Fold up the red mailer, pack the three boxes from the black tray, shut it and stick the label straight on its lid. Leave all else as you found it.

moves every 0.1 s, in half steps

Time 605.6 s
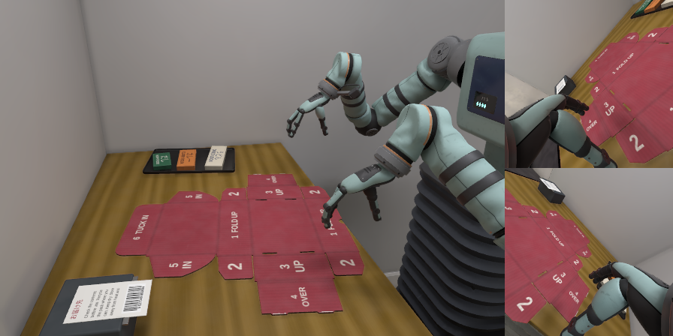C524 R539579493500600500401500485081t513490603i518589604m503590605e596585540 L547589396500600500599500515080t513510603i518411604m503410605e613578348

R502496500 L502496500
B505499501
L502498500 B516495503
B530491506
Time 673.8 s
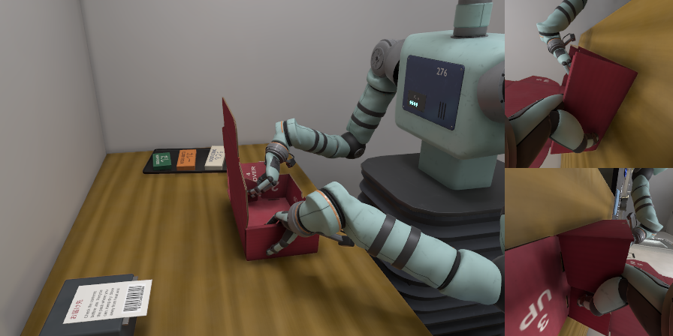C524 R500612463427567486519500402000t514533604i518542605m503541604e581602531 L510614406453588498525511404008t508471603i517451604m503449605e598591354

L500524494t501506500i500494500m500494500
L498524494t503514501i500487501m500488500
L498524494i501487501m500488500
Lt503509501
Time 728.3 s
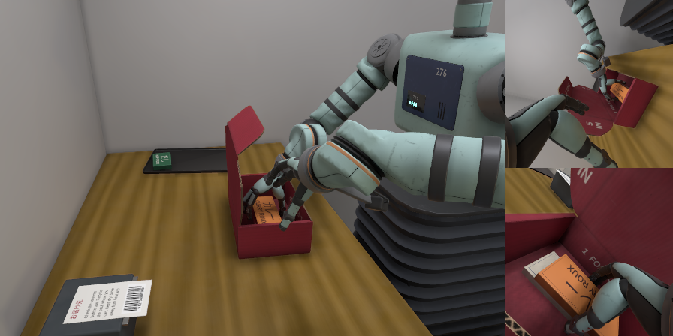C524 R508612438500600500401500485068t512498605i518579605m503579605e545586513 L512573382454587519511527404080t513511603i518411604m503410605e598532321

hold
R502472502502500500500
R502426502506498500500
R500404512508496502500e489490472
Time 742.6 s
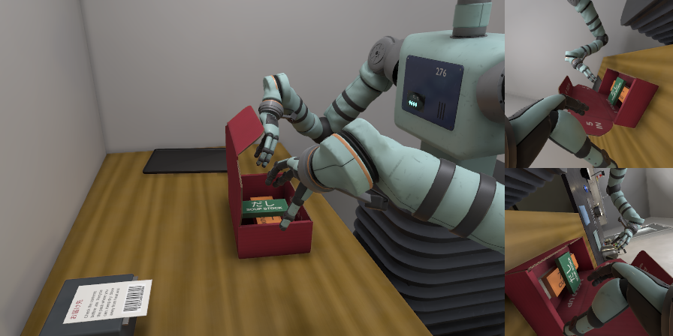C524 R504586467459589481516486402073t512497605i518582605m503582605e559591538 L512573382454587519512527404080t513511603i518411604m503410605e598555325

R469456601486498498500e506472560
R463448597486498498500e496466554
R461446595486498498500e493464548
R470458573488500500500
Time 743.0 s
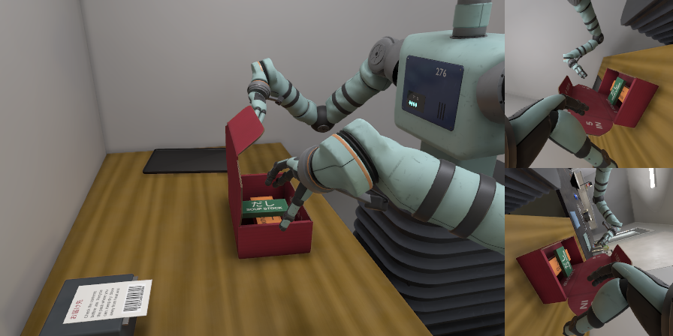C524 R497575488462587470517475405073t512497605i518582605m503582605e559584550 L512573382454587519512527404080t513511603i518411604m503410605e598555325

R487478536
hold
hold
R502498498500500500500
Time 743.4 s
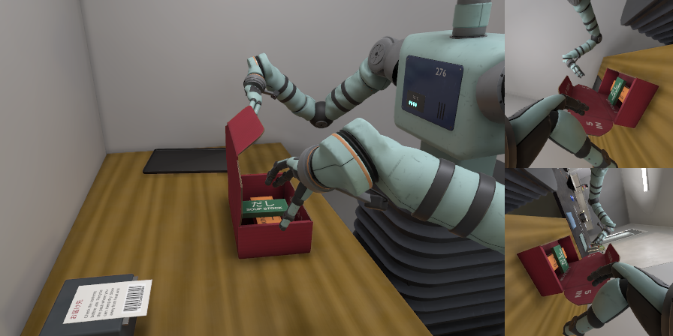C524 R495573492461587468517473405073t512497605i518582605m503582605e559582552 L512573382454587519512527404080t513511603i518411604m503410605e598555325

R502498500 Le498488496
Le500462488
Le500444484
Le498440486
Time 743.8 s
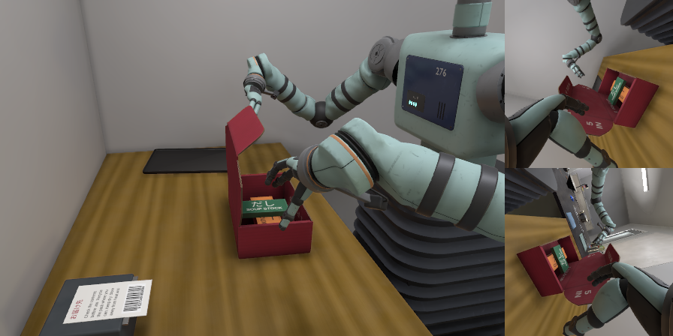C524 R495573492461586468517473405073t512497605i518582605m503582605e559582552 L512573382454587519512527404080t513511603i518411604m503410605e598548323

Le498446488
hold
hold
hold
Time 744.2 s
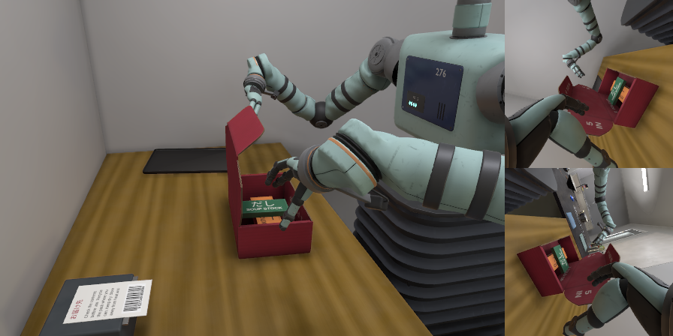C524 R495573492461587468517473405073t512497605i518582605m503582605e559582552 L512573382454587519512527404080t513511603i518411604m503410605e598541321

hold
R496498502494490510500t500504500i500496500m500496500 L496498498502510512500t500496501i500504501m500504500
R488498502489480522500t500509500i500490500m500490500 L490498496503522524500t500491501i500509501m500510500
R484498502487476526500t500511500i500488500m500488500 L486498496505526528500t500488501i500512501m500512500
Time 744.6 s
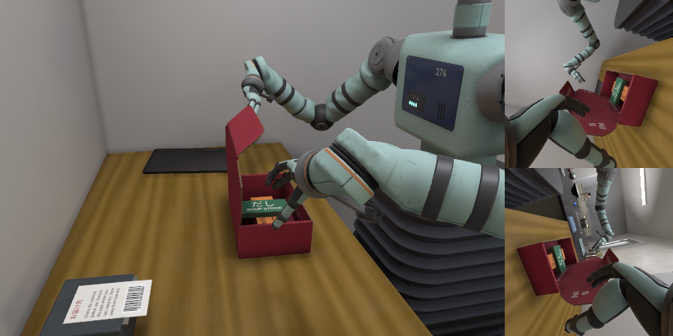C524 R493573492456580460529470409061t513502605i518576605m503576605e559584550 L510573382447581525498529404075t513505604i518418606m503416605e598545322

R484498504485474526500t500511500i500488500m500488500 L486498496507524530500t500486500i500512500m500512500
R484498504485474526500t500511500i500490500 L486498496507524530500t500488500i500511500m500512500
R486498504487476526500t500504500i500495500m500495500 L486500496505524528500t499488500i500511500m500512500
R486498502487478524500t500503500i500497500m500496500 L488500498505524528500t499493500i500510500m500511500
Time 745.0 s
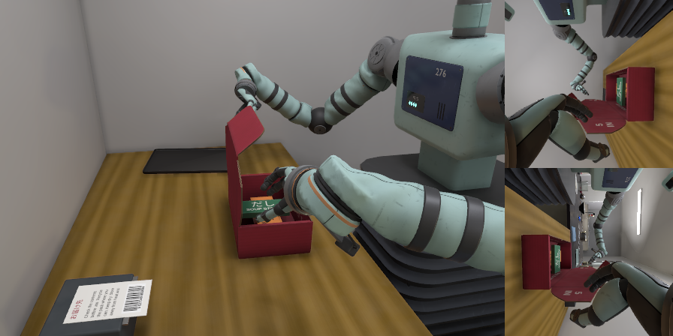C524 R489573492452566443552469420041t513512605i518565605m503566605e557585546 L506572381437566540474530408046t513490605i518432606m504431605e596555326

R486498502487476524500t500499500m501500500 L488498498505524528500t500494500i500504500m500505500e477544527
R488498500485476526500t500506499i500495499m500498499 L486498498505524528500t501500500m500501500e471546533
R488498498485476526500t500501500i500499500m500499500 L486500500507524528500t501493499i500504499m500502499e469546539
R488498494487478524500t500506500i500496500m500497500 L488498504507524526500t500499500i500502500m500502500e465542541
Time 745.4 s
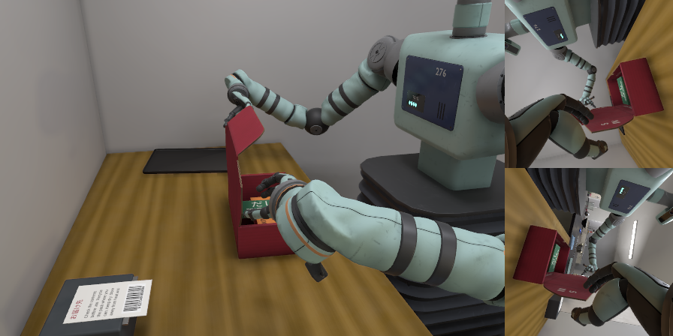C524 R486572491453550427571472435036t513515604i518562605m503564605e554585542 L503572381433550556451527417037t513486604i518436605m504435605e590565333

R490500486489480522500t500500501i500502500m500499500 L488498514505522524500t500495500i500504500e463532541
R495498450494486514500t501500500 L481498549502512516500t501486498i500509499m500506499
R502496420t500499500i500502500m500501500e486514442 L478498579t499500500i500499500m500501500
R506496442 L486496558t499503500m500499500
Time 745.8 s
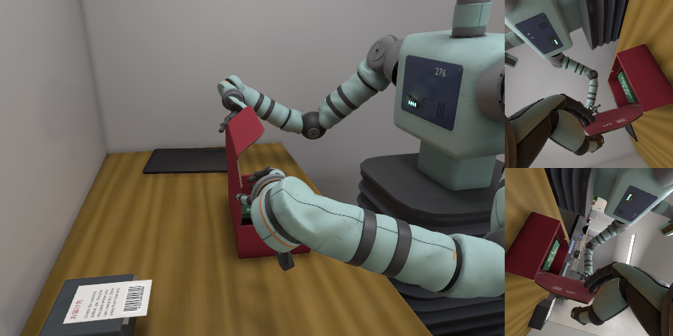C524 R484572479456543421578476443036t513515605i518564605m503564605e550586533 L498572393434543562442523422027t513479604i518440605m504439605e583571341

R505494480 L497496520
L504496504
hold
hold
hold
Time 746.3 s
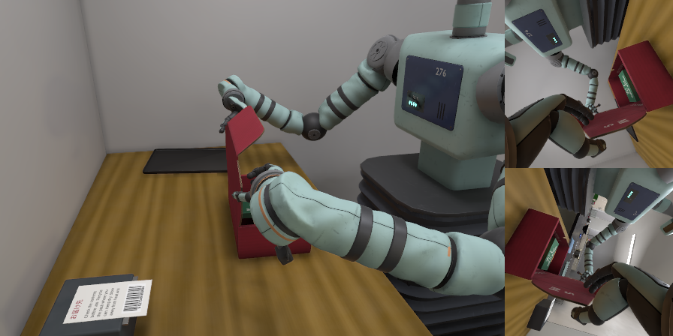C524 R485572478455543422578476442036t513515605i518564605m503564605e550586532 L498572394434543561442523422036t512485604i518436605m504436605e582571342

R500498496t500506500i500495500m500496500 L500498504t500495500i500505500m500505500
R502498492 L500498508
R502498492i500495500m500496500 L500496508i500505500
R502496492t500505500i500495500m500496500 L500496510t500496500i500505500m500505500
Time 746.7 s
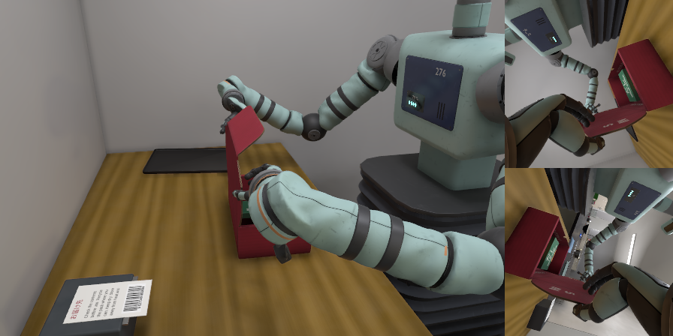C524 R484572477455543422578476442027t513520605i518559605m503560605e549586531 L497572395434543561442523422027t512480604i518441605m504441605e582571342

R504496490t500505500i500495500m500496500 L500498510500502500500t500497500i500505500m500505500
R504498492t500505500i500495500m500496500 L500498510t500497500i500505500m500505500
R504498496t500505500i500495500m500496500 Lt500496500i500505500m500505500
Rt500499499i500495500m500496500 Lt500499500i500505500m500499500
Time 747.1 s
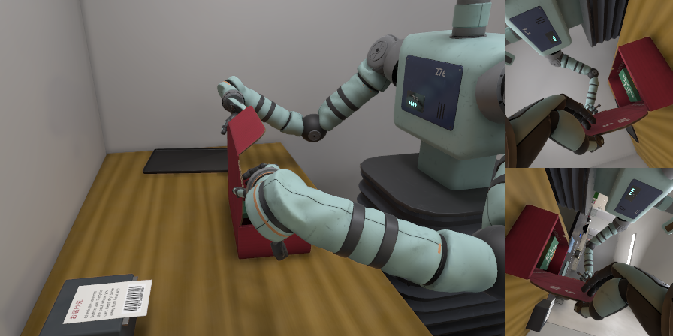C524 R485572475455543422578476442018t513524605i518553605m503556605e549587530 L497572396434543562442523422019t513478604i518446605m504446605e581571343

Ri500495500m500501500 L504496502t500501500i500506500m500499500
R506498500t500498500i500495500 L506496502i500506500
R508498500i500495500 L508496502i500506500
R510496500500502500500i500495500 L510498502500498500500i500506500
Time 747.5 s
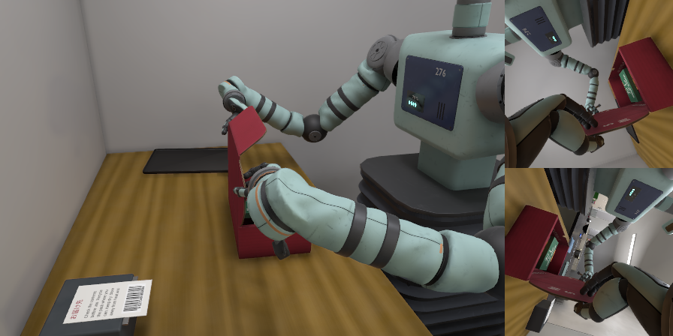C524 R485572475455543422578476442017t513522605i518548606m503557605e550587530 L498572397434543562442523422017t512479604i518453606m504445605e581572343

R518496499500506500500i500494500 L516498506500494500500t501495499i500504498m500502499
R526498495500512500500t501507499i500497499m500498500 L524498513500488500500t502484496i499509495m500506498
R530498489500518500500t502517495i499492496m500495499 L527498521500482500500t503474491i499514492m500509497
R533496481500522500500t502518494i499492495 L527498527500478500500t503475490i499513493m500509497
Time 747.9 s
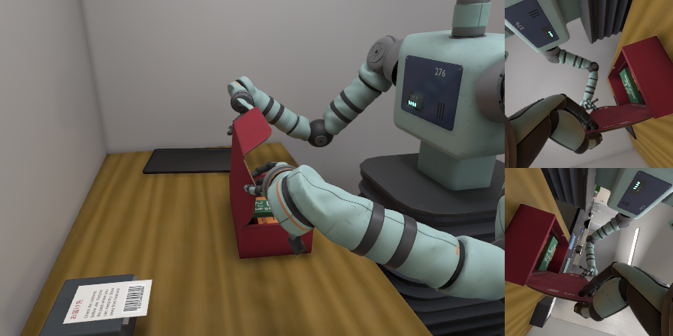C524 R490572474449544426572476435011t513525604i518542606m503555605e556592529 L501573399429543556449523417004t513471603i517460603m504449604e587575342

R533496475500522500500t501515495i499493495m500496498 L523496531500478500500t502480492i500512494
R529496469500524500500t502513495i499494496m500497499 L517496536500476500500i500512494
R521498463498524500500t503517494m500497499 L509496544500474500500t503480492i500513494
R515496458498522500500t504519492i500494497e531518469 L503496546502478500500m500502500
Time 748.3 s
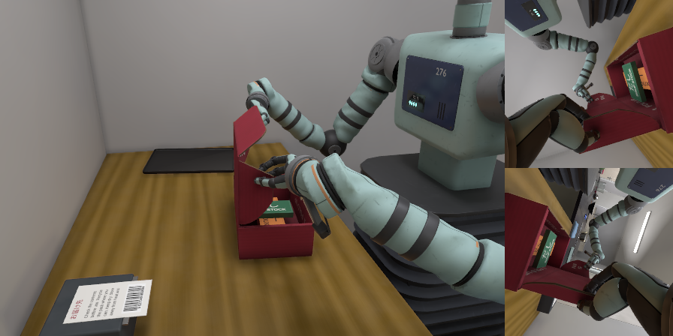C524 R495572469436544437559476423003t512529603i516539602m503551603e565598522 L505572406420544541466523409000t513469602i517459604m504455602e594579342

R507496458500514500500t504521491i500492496m500498499e512506490 L497496542502486500500i498517492m500503500
R501494462t503520491e496498502 L493496538i499516492m500502500
R501496476t502521491i498486493m500496499e492498502 L493498526
R502498486498498500500t502524490i498488494e496500498 Lt502475490i499513493
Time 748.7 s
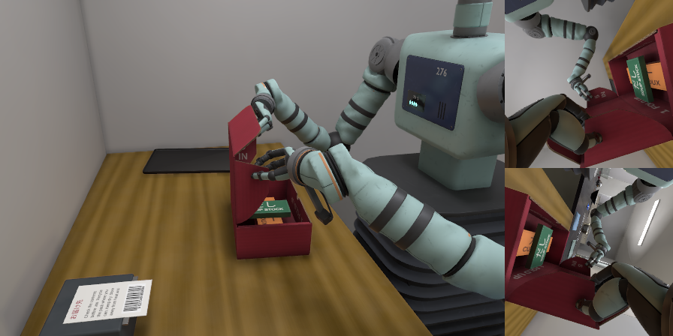C524 R495572463431544442553476419004t514527603i518540603m503549602e567599522 L503572412417544535473523407003t512475604i517461604m504457602e592580344

Ri498489495 Li499512494
Rt502525490
hold
R504498488498498500500
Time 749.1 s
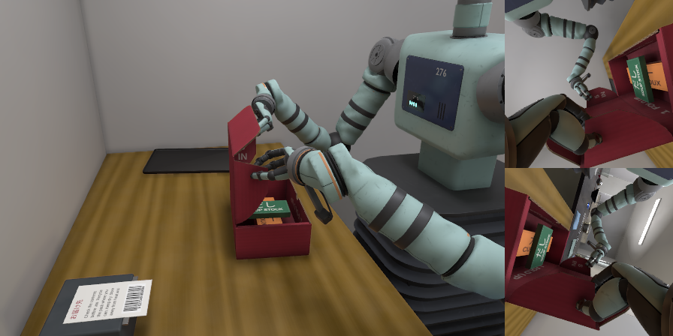C524 R495572463431544443552476418003t513527603i517540603m503546602e567599522 L503572412417544535473523406004t512475604i517461604m504457602e592580344

R508500484498500502500e508504494
R518504485498500506500e518506506 L510504510502508504500
R528510489496496508500e528508511 L528512511502514510500
R536518493496492510500e540514501 L540522511500516514500
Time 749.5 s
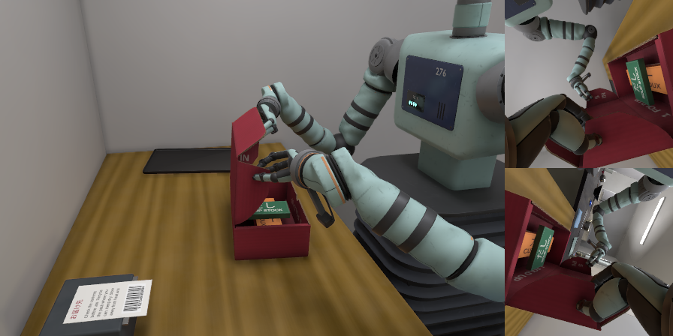C524 R498573462427541445551478417003t511527603i517540603m503546602e572601523 L506573412416541537470522407005t511476604i517460604m504457602e595582344

R542524495496492514500e550514501 L544530513500512514500
R544530495496492514500e556512514 L542536513502510514500
R542536495496490514500e553508519 L540542513502510516500t508471489i499512494
R540542495496490514500t508526490e553506521 L536548515500510516500
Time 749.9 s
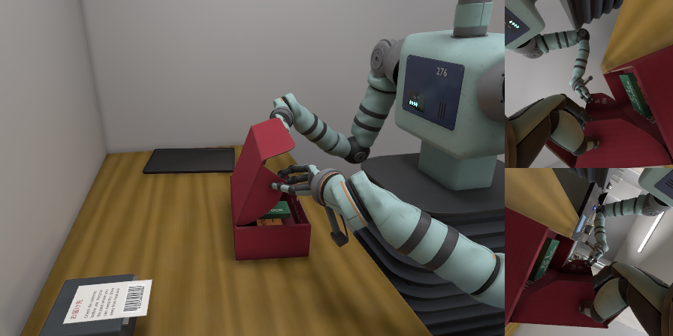C524 R507579463425531442555482419003t507527603i517540603m503546602e585604525 L515580413414530540464518408005t506476604i517459604m504457602e607589348

R534548495496490514500e552504511 L532550513500510514500
R528548493498490514500e544502507 L524552511500510512500t513471489i499515493
R522548493498492514500t512527489e534500513 L518550510498510512500
R516546492500492512500e524500511 L512546510498510512500
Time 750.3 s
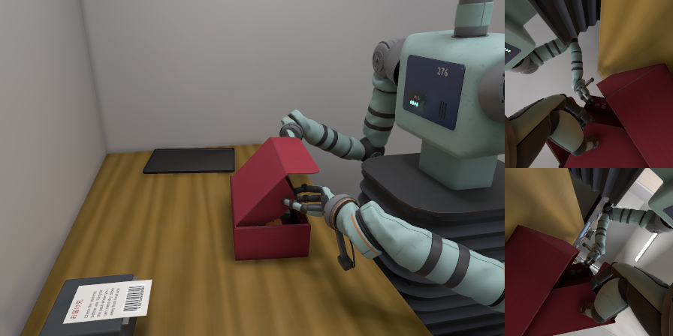C524 R514589463423520439559486420004t505527603i517540604m503546602e597605528 L521591413412521542460513409006t505476603i517457605m504457602e617595355

R510544494500492508500e516500500 L508544508500510510500
R506530494500492506500t514526490i499487494 L504530508500508506500t512472489i498517492
R502514492
Li498519491
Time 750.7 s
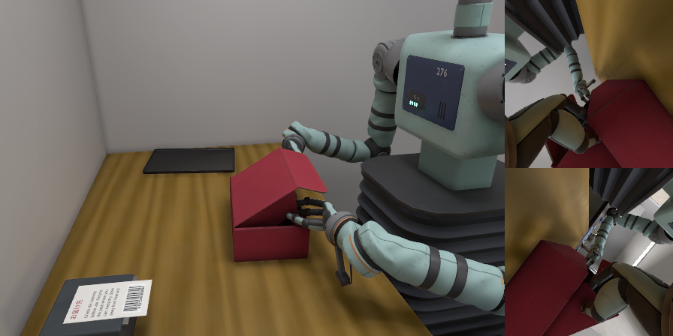C524 R515595463423515438561489422002t506529603i517541604m503546602e601605527 L521597414412516544457511410004t514473604i518456606m504457602e619598359

L502500504t505475490i497520490
Rt513523490i499485492 Lt501480492i497522489m500504499
Lt498487495i498515493m500504499
hold
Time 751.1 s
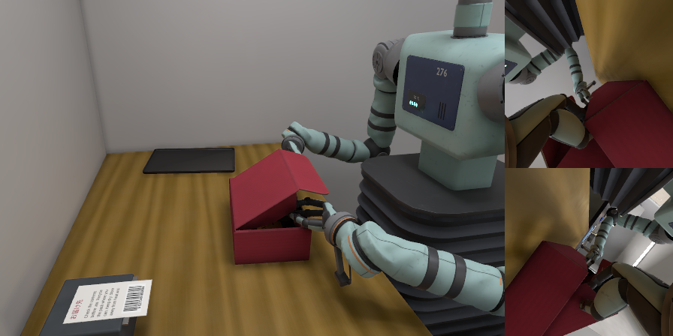C524 R515595462424516438562489422001t508531603i517542604m503546602e600605527 L522597415413516546455511411000t517463601i518459605m503455604e619598359

Rt511519492i499485493 Lm501504498
R502498500t505509497i499493497 L500494490t500493497i499507497m501502499
R502496500t500499500i500499500 L501490474t501499500i500501500m500500499
R502492500i501500500m500501500 L503486466t501501500i500498501m500500499
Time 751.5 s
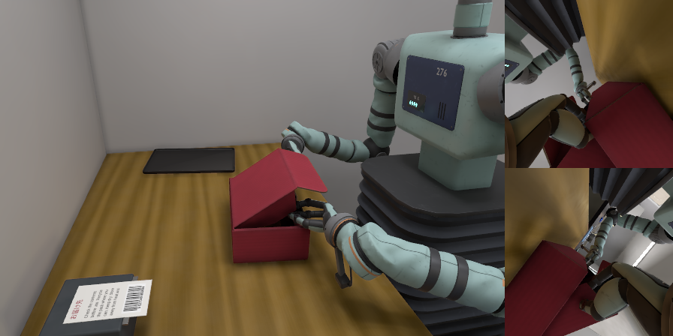C524 R515594462424516437562489422002t508530603i517544605m503546602e600605527 L522597412413517546455511411000t516464602i518459605m503454604e619597357

R504490500t500499500i500501499m500502500 L505486464t501502499i500497500m499499499
Rt501499500i500501499m500503500 L505490474t501503499i500497500m500499499
R502496502t501497500i500503500m500505501 Lt501504500i500494501m500497500
Rt503490501i500514501m500512502 Lt499513502i500484501m500490501
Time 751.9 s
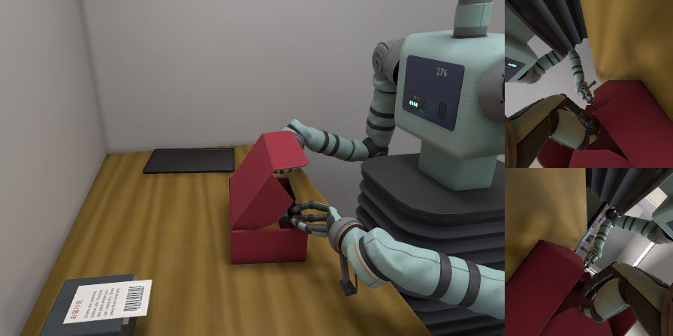C524 R515593462424517437562489423007t508527603i517545604m503549602e599605528 L522595406413516546455511411000t517467601i518458605m503452604e620595354

Rt504485501i500520501m500518503 Lt497519503i501479501m500485502
Rt504482501i500522500m500519502 Lt497523503i500476499m500483501
Rt503483501i500520500m500520501 Lt497523501i500478498m500481500
R502498500m500512501 Lt498520500i499481499m501482500
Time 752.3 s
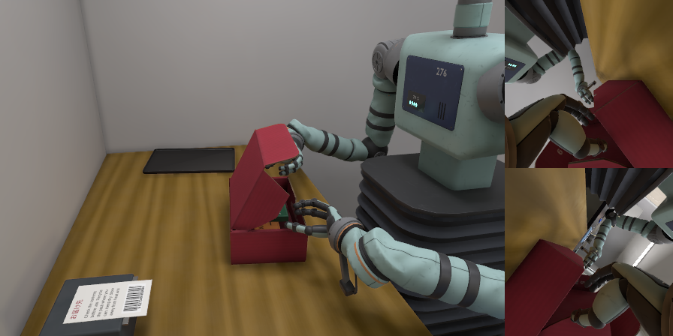C524 R515593462425517436563489423047t512510604i518568605m503570605e599605528 L522595407413516546455511411044t514490605i518433606m503434605e620595354

Rm500506500 Lt499512500
Lt500505500
Li500498500
R514496500 L508496496
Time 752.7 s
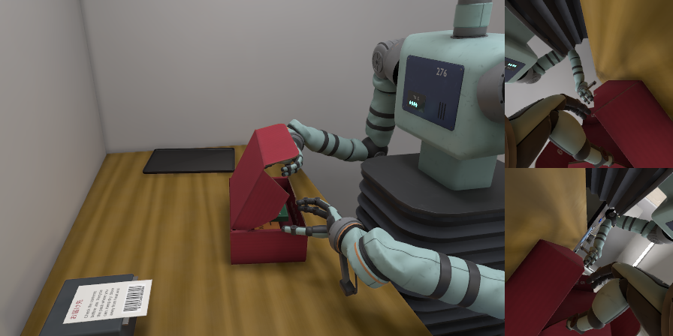C524 R515593462425517436563489423060t513503605i518575605m503575605e599605528 L522595407413516546455511411067t513501605i517421606m504421605e620595354

R532494503 L516494490
R533488527500500498500 L519490467
R518484565500502496500 L516486430500500498500
R504484570502508490500 L506486418498498488500
